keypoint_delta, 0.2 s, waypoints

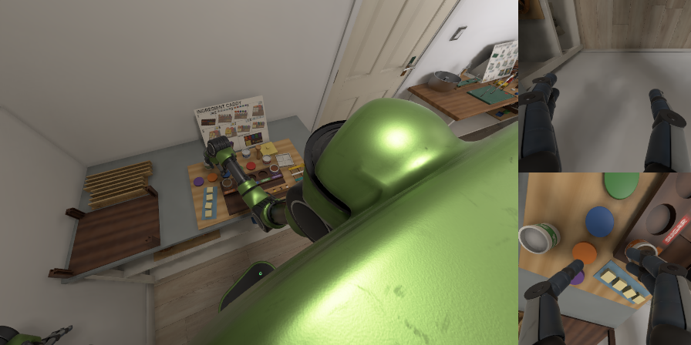R -222 757 542, 1 100 -1, 82 -2 -58, 61, tips 0 -39 145, 12 38 147, -12 39 147. L -639 787 -178, -14 99 2, 25 6 -97, 126, tips 0 75 145, 12 -74 147, -12 -74 147. Base. Head -45 55. Camera 871, 0 82 57, 100 0 0

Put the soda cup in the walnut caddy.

R450515559495499506500501497t500499500i500500500m500500500 L500500500 B500500500
